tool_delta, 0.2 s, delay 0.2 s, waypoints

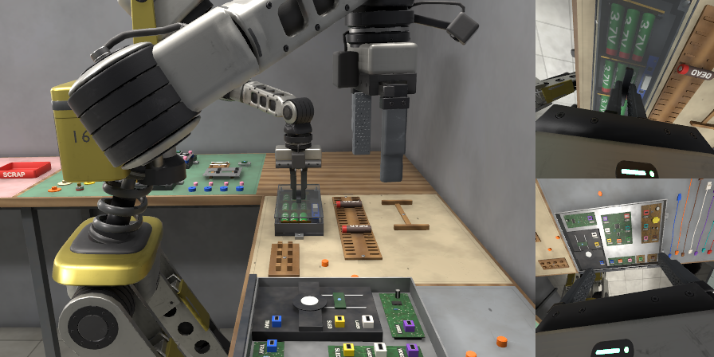R 114 134 548, 0 100 0, 7 0 -100, 110. L 66 389 1215, 0 100 0, 100 0 -6, 11. Base. Camera 449, -1 27 96, 100 3 0

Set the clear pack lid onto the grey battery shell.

R500501500 L500500508500499500489 B500500500
